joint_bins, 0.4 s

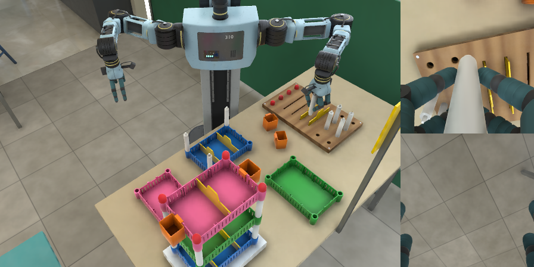R joints 92 126 -78 135 99 -100 -2, 232 -449 201, 0 0 -100, 98 22 0, 112, tips 19 -66 131, 19 66 131, -19 66 131, -19 -66 131. L joints 84 99 -77 128 93 -96 57, 332 391 173, -1 3 -100, -89 -46 -1, 14, tips 19 15 130, 19 -15 130, -19 -6 127, -19 7 127. Torso joints 615. Base. Camera 1372 -21 1144, -67 -5 -74, -2 100 -5

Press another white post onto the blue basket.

128 128 128 128 128 128 128 255 128 128 128 128 128 128 128 128 128 128 128 128 129 54 120 126 117 129 132 0 128 128 128 128 128 128 128 128 128 128 128 128 128 128 128 128
